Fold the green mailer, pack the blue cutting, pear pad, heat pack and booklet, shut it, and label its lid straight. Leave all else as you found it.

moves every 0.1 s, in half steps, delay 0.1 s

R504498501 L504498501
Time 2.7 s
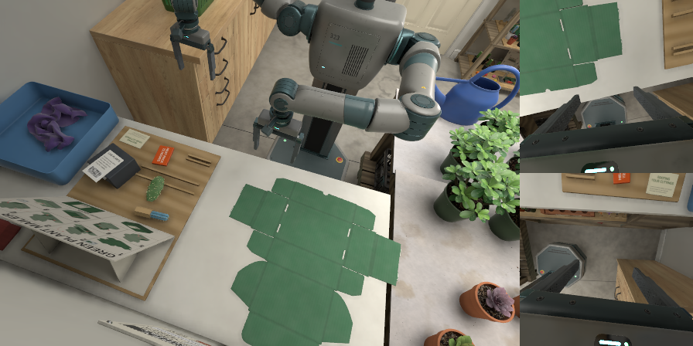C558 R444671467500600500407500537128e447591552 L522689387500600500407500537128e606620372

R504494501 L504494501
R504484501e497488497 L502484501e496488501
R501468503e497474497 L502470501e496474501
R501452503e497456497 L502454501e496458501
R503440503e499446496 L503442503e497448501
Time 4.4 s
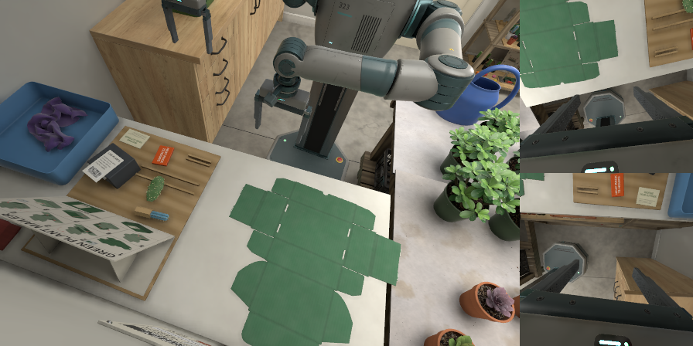C558 R444640467500600500407500537128e447560552 L522658387500600500407500537128e606589372

R504456501e495456496 L502458501e496456501
R503470503e493468496 L502472501e496470501
Re495484496
L504494501
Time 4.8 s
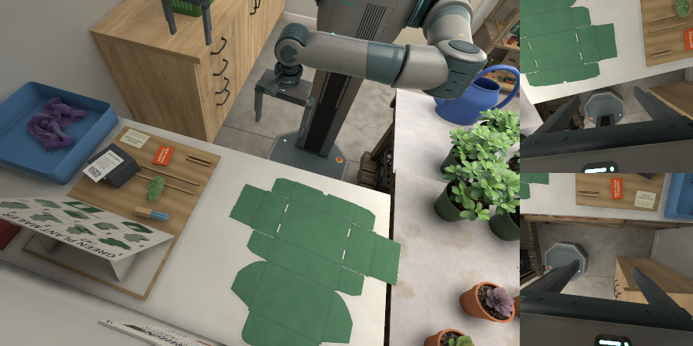C558 R444634467500600500407500537128e447554552 L522652387500600500407500537128e606583372

R502496501
hold
hold
hold
hold
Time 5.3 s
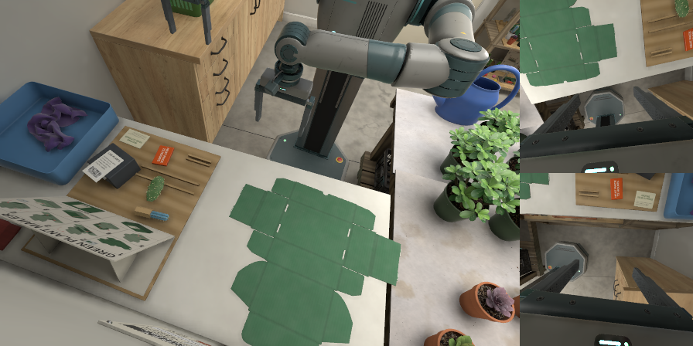C558 R444634467500600500407500537128e447554552 L522652387500600500407500537128e606583372

B506500501
B516499502
B527498503
B537497505
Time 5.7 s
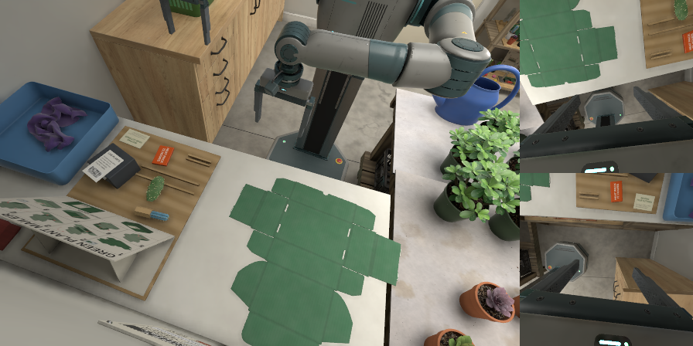C558 R442633462500600500407500537128e444554545 L520651382500600500407500537128e604583367

B545497506
B549497507
B550497507
B548497507
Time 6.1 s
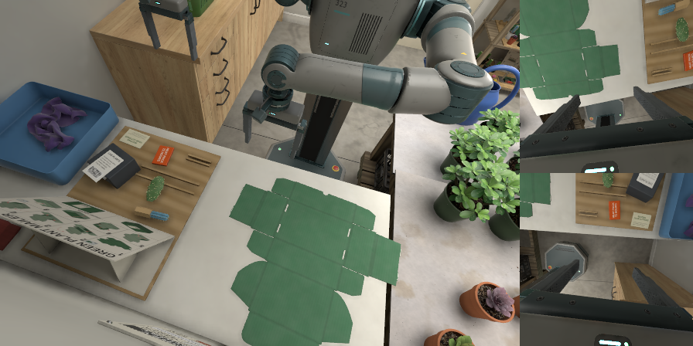C558 R434634439501600500406500535128e434554524 L513652360500600500406500535128e598583348

B544498506
B537498505
B528498504
B518499503
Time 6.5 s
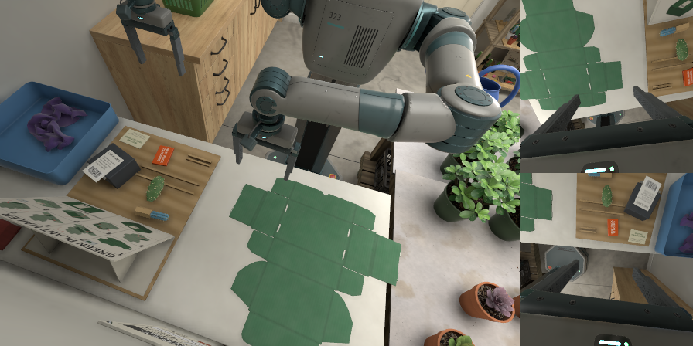C558 R428634421500600500406500533128e427554507 L509652344500600500406500533128e594583333

hold
hold
B500500500
L503498503
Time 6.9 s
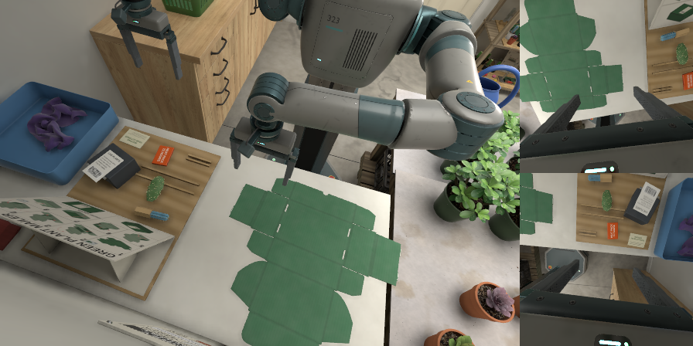C558 R428633421500600500406500533128e427554505 L509651343500600500406500533128e594582332

L498504499504498501500
L496506507508496502500
L493504523511492506500e503506499
L492502537516488509500e501504498
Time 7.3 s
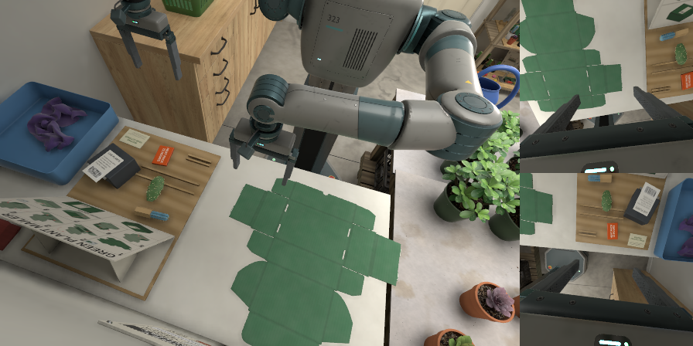C558 R427634419501600500406500533128e426554504 L508652344499600503405498531128e594584331

L487502548522484511500e505506497
L482502557527478513500e508508496
L476502564533474515500e508518494
L471498573539468515500e513518493
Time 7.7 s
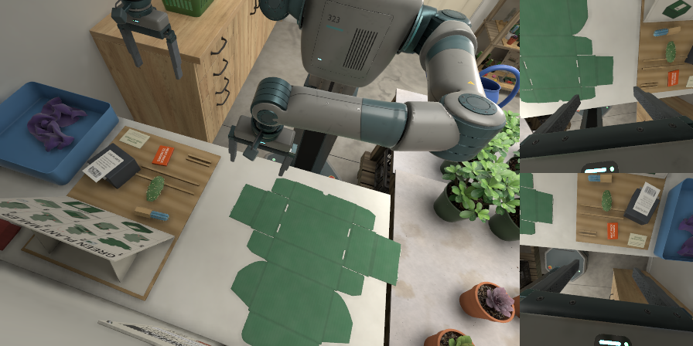C558 R428634420500600500406500533128e427554504 L505653353491598517403488519128e595584331

L468490580546464514500e515520492
L465480585550458514500e519520491
L460468586557452514500e522524490
L456458585563446512500e522526490
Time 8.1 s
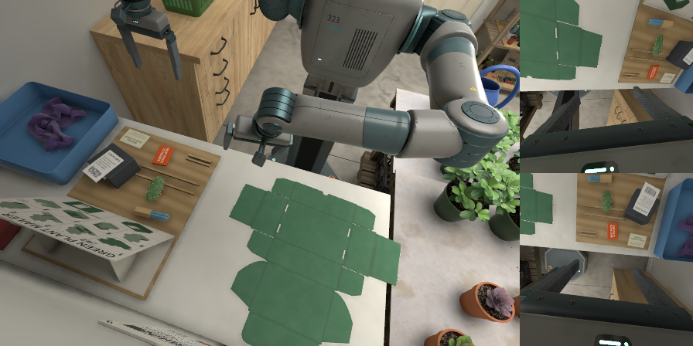C558 R428634420500600500406500533128e426554504 L498651366477589539403479491128e599587329

L452448579571442508500e524524491
L447436569577436503500e528528490
L443424555582432501500e528530490
L440416538587428496500e528534490
